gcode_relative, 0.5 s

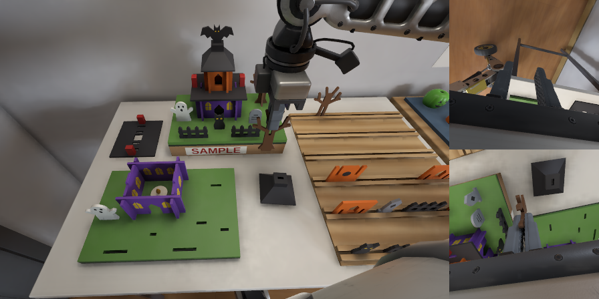R 376 -203 160, 0 0 -100, -96 26 0, 5. L 331 401 167, 0 0 -100, 97 -26 0, 34. Base. Head -17 50. Camera 114 -22 437, 61 -19 -77, -29 -96 0

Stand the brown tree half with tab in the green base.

T1 G91 G1 X-20.3 Y106.1 Z-22.8 A0.0 B0.0 C0.0 S0.3
